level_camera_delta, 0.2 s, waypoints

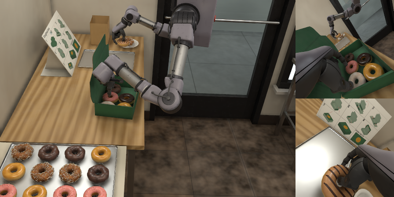R -140 967 2051, 13 99 1, -99 13 2, 16, tips 15 24 124, 22 66 125, 5 44 67, -12 41 59, -27 39 53. L -137 918 1388, 1 98 17, -4 17 -98, 30, tips 15 -16 124, 23 -77 126, 5 -44 74, -11 -40 66, -27 -37 60. Base. Camera 1922, 3 57 82, 100 -5 0

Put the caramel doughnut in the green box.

R526490498498486499486t501507498i500494499m500500500r500500500l500500500 L500500501500500501501t500501500i500501500m500500500r500500500l500500500 B500500500
